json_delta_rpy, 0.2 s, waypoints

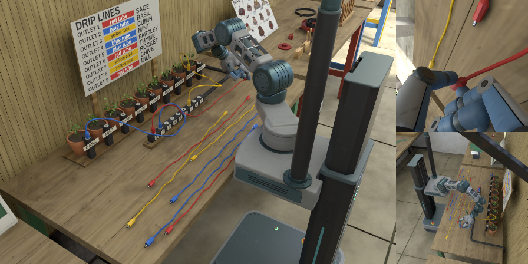R 439 -460 64, -50 -42 -76, 86 -31 -40, 4, tips 0 -22 159, -17 0 123, 0 1 148, 23 0 94. Base. Camera -276 1057 916, 45 -68 -58, -84 -54 -1

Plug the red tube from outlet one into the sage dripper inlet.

{"arm": {"position": {"x": -31.1, "y": 25.3, "z": 18.4}, "rotation": {"roll": 1.8, "pitch": -3.6, "yaw": -2.6}, "grip": 0.00, "thumb": {"thumb_x": 0.0, "thumb_y": 18.4, "thumb_z": -9.3}, "index": {"index_x": -6.2, "index_y": 0.0, "index_z": -9.8}, "middle": {"middle_x": 0.0, "middle_y": -11.9, "middle_z": -8.5}, "ring": {"ring_x": 1.0, "ring_y": 0.0, "ring_z": 4.5}}}
